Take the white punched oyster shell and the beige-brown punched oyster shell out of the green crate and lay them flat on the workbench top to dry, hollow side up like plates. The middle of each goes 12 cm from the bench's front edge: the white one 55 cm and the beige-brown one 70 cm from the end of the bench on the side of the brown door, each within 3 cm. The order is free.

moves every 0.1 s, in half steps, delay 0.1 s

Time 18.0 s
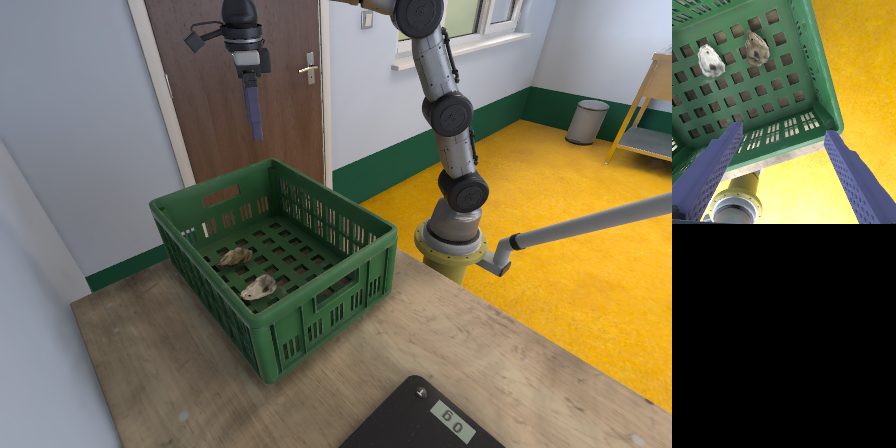C536 R460563418498600501471498596080e533512420

hold
R501506495500498500500
R504516484499496503500
R505530469497492507500
R506542459496488509500
R506554448494482513500
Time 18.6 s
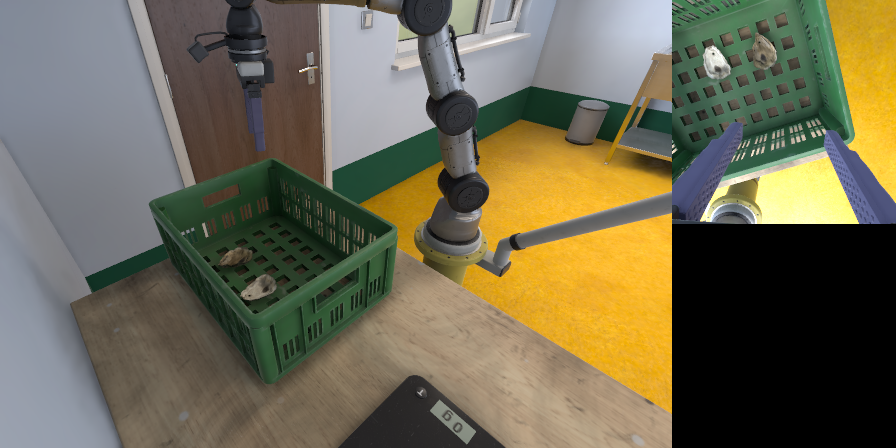C536 R460566414496600500468499595080e536511419

R509566437491478520500
R509574432488478523500
R507576430487476524500
R506578429485476525500
R505580430484476524500
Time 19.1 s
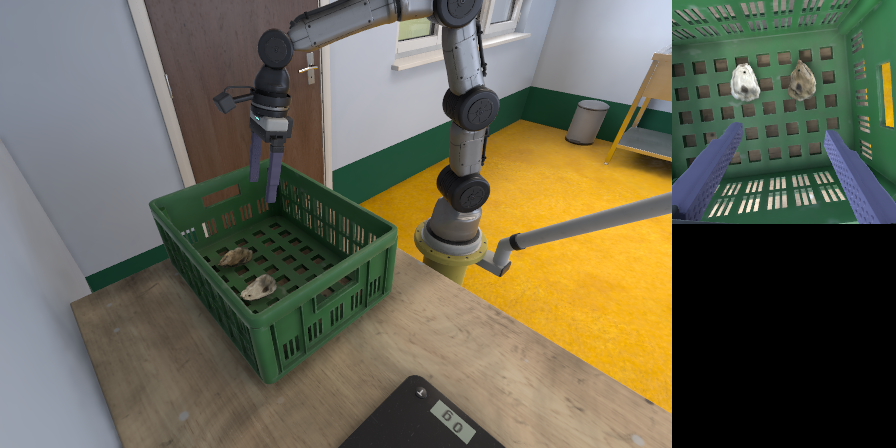C536 R463587396477597487448500585080e546509417

R502582433484478521500
R501584439486482520500
R499578452489486513500
R497568464493488509500
R495556475496492505500
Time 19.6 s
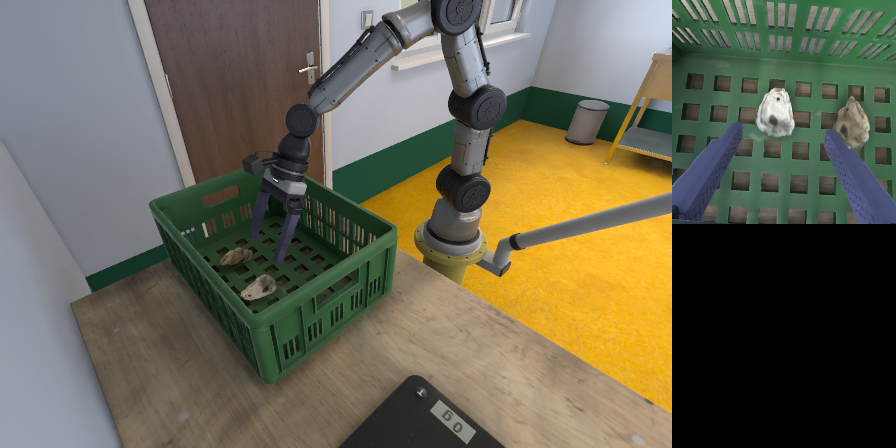C536 R464607381466590472435500576080e544511414

R496542486
R498526492
R498510497
hold
hold
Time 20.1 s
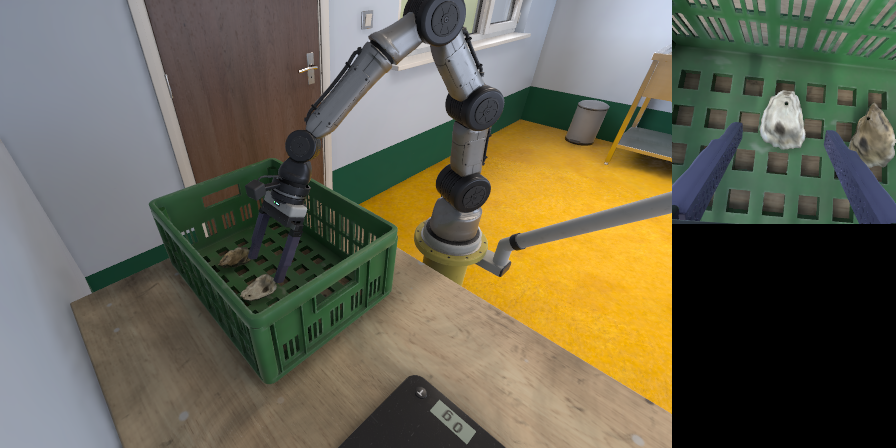C536 R463617377466589469432500574080e539514412

R500500500
R496510498500498500500
R493520492
R489530490500498500500
R488536488500496500500
R491534489
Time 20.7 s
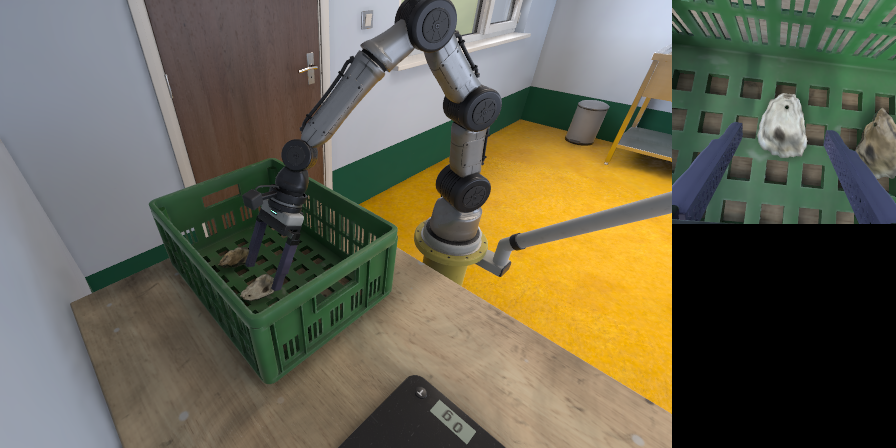C536 R462622375466589468431500573080e535516411

R491528489500498500500
R493522492500498500500
R495516496
R497508499
hold
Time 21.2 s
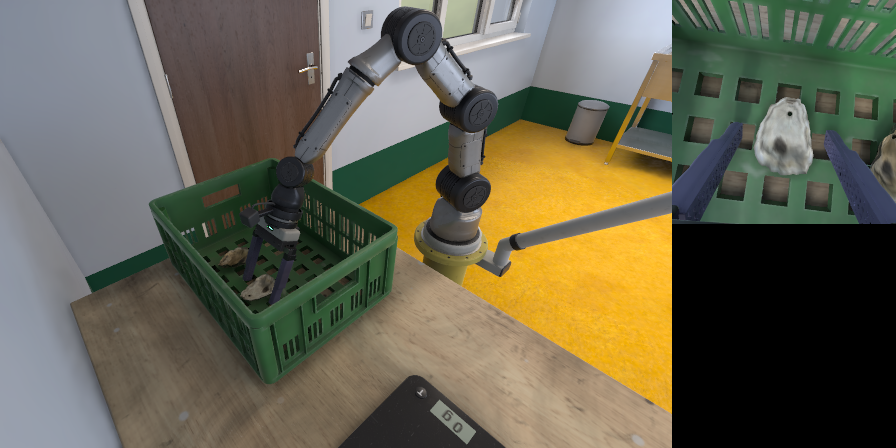C536 R460628373467589468430500571080e530520409

R500500500
R500500500500500500460
R500500500500500500460
R500500500500500500460
R500500500500500500460
